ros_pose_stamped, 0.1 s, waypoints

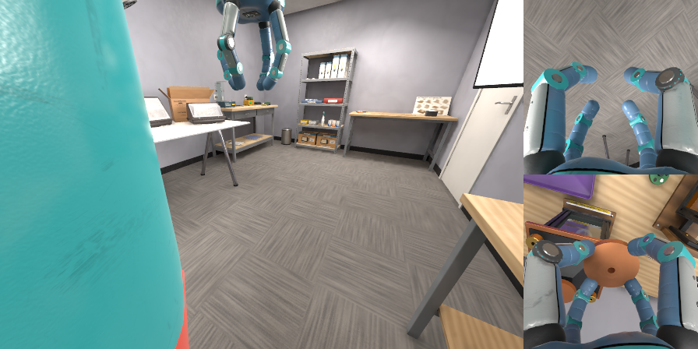R 496 -397 1124, 0 0 -100, 100 6 0, 47, tips 0 -30 122, 31 0 122, 0 31 122, -30 0 122. L 271 330 1096, 0 2 -100, -90 -44 -1, 41, tips 0 27 123, 27 0 123, 0 -27 123, -27 0 123. Base. Head 57 24. Camera 126 77 1075, 49 77 -41, 84 -54 0
right_pose: {position: {x: 0.4958, y: -0.3968, z: 1.1240}, orientation: {x: 0.687, y: 0.726, z: 0.000, w: 0.001}}
right_gripper: {position: 0.0470}
right_thumb: {thumb_x: 0.0000, thumb_y: -0.0297, thumb_z: 0.1224}
right_index: {index_x: 0.0308, index_y: 0.0000, index_z: 0.1220}
right_middle: {middle_x: 0.0000, middle_y: 0.0307, middle_z: 0.1222}
right_ring: {ring_x: -0.0297, ring_y: 0.0000, ring_z: 0.1222}
left_pose: {position: {x: 0.2706, y: 0.3302, z: 1.0955}, orientation: {x: -0.849, y: 0.529, z: 0.003, w: 0.007}}
left_gripper: {position: 0.0406}
left_thumb: {thumb_x: 0.0000, thumb_y: 0.0267, thumb_z: 0.1228}
left_index: {index_x: 0.0272, index_y: 0.0000, index_z: 0.1230}
left_middle: {middle_x: 0.0000, middle_y: -0.0273, middle_z: 0.1231}
left_ring: {ring_x: -0.0273, ring_y: 0.0000, ring_z: 0.1232}
base: {forward: 0.0000, left: 0.0000, turn_left: 0.000}
head: {pan: 0.998, tilt: 0.422}

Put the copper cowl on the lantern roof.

right_pose: {position: {x: 0.4954, y: -0.3970, z: 1.1242}, orientation: {x: 0.690, y: 0.724, z: 0.000, w: 0.001}}
right_gripper: {position: 0.0323}
right_thumb: {thumb_x: 0.0000, thumb_y: 0.0023, thumb_z: 0.1044}
right_index: {index_x: -0.0132, index_y: 0.0020, index_z: 0.0920}
right_middle: {middle_x: 0.0000, middle_y: -0.0142, middle_z: 0.0915}
right_ring: {ring_x: 0.0143, ring_y: 0.0020, ring_z: 0.0911}
left_pose: {position: {x: 0.2711, y: 0.3310, z: 1.0956}, orientation: {x: -0.850, y: 0.526, z: 0.004, w: 0.003}}
left_gripper: {position: 0.0402}
left_thumb: {thumb_x: 0.0000, thumb_y: 0.0268, thumb_z: 0.1228}
left_index: {index_x: 0.0272, index_y: 0.0000, index_z: 0.1232}
left_middle: {middle_x: 0.0000, middle_y: -0.0277, middle_z: 0.1235}
left_ring: {ring_x: -0.0269, ring_y: 0.0000, ring_z: 0.1232}
base: {forward: 0.0155, left: -0.0050, turn_left: 0.139}
head: {pan: 0.990, tilt: 0.422}
